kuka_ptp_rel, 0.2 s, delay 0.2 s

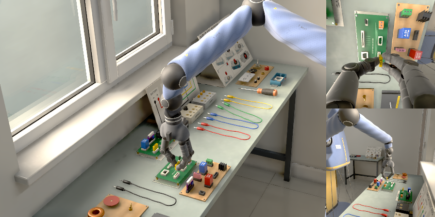R joints 108 27 -116 104 -70 13 -13, 742 -99 81, -3 -1 -100, -100 3 3, 2, tips 0 -13 176, 15 12 178, -15 13 177. Torso joints 591. Camera 13 1255 1110, 44 -77 -46, -88 -47 -6

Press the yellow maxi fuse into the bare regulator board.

PTP_REL {A1 -0.06, A2 0.03, A3 -0.03, A4 0.03, A5 0.03, A6 -0.07, A7 -0.01}
GRIP(0.0)
